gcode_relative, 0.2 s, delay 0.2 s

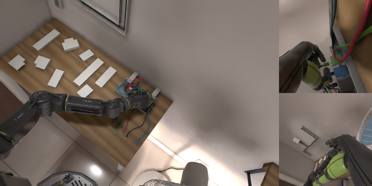R 307 -169 384, -11 99 -1, 99 11 -1, 96, tips 15 -12 123, 21 106 124, 4 106 125, -13 107 122, -28 104 102. L 704 197 50, 75 50 -43, -58 81 -7, 7, tips 18 -31 106, 18 -63 107, 7 -43 71, -10 -41 66, -21 -39 59. Base. Camera 321 -88 1043, 33 27 -90, 80 -59 11

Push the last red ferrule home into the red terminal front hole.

T2 G91 G1 X0.7 Y-1.2 Z2.5 A-4.2 B6.2 C-1.2 S5.9
T2 M100 (middle) 0.0 -0.1 1.5
